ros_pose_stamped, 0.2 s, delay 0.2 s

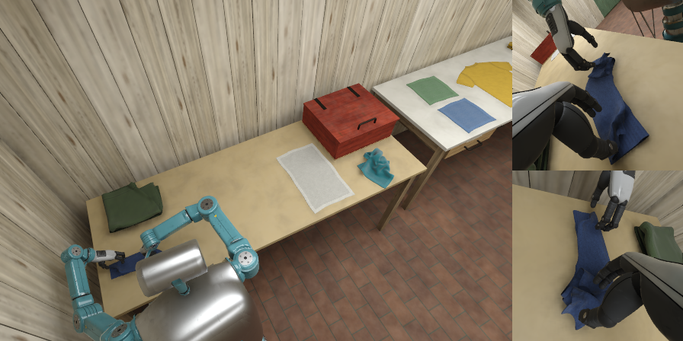R 454 67 869, -27 -16 -95, 82 48 -31, 50, tips 15 14 124, 21 79 125, 4 80 125. L 555 246 848, 0 0 -100, 14 99 0, 57, tips 15 -11 124, 21 -83 126, 4 -83 125. Base. Camera -343 -51 2299, 53 -32 -78, -55 -83 -4
right_pose: {position: {x: 0.4545, y: 0.0669, z: 0.8685}, orientation: {x: -0.493, y: -0.856, z: 0.137, w: 0.080}}
right_gripper: {position: 0.0502}
right_thumb: {thumb_x: 0.0150, thumb_y: 0.0142, thumb_z: 0.1243}
right_index: {index_x: 0.0207, index_y: 0.0790, index_z: 0.1252}
right_middle: {middle_x: 0.0043, middle_y: 0.0798, middle_z: 0.1252}
left_pose: {position: {x: 0.5549, y: 0.2460, z: 0.8485}, orientation: {x: -0.069, y: -0.998, z: -0.001, w: 0.000}}
left_gripper: {position: 0.0569}
left_thumb: {thumb_x: 0.0150, thumb_y: -0.0110, thumb_z: 0.1243}
left_index: {index_x: 0.0213, index_y: -0.0829, index_z: 0.1257}
left_middle: {middle_x: 0.0042, middle_y: -0.0829, middle_z: 0.1252}
base: {forward: 0.0000, left: 0.0000, turn_left: 0.000}

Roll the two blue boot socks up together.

right_pose: {position: {x: 0.4545, y: 0.0669, z: 0.8685}, orientation: {x: -0.492, y: -0.856, z: 0.136, w: 0.079}}
right_thumb: {thumb_x: 0.0149, thumb_y: 0.0143, thumb_z: 0.1243}
right_index: {index_x: 0.0207, index_y: 0.0790, index_z: 0.1251}
left_pose: {position: {x: 0.5550, y: 0.2459, z: 0.8432}, orientation: {x: -0.069, y: -0.998, z: -0.001, w: 0.000}}
left_gripper: {position: 0.0573}
left_thumb: {thumb_x: 0.0152, thumb_y: -0.0103, thumb_z: 0.1243}
left_index: {index_x: 0.0212, index_y: -0.0831, index_z: 0.1257}
left_middle: {middle_x: 0.0043, middle_y: -0.0830, middle_z: 0.1252}
base: {forward: 0.0001, left: 0.0000, turn_left: 0.000}
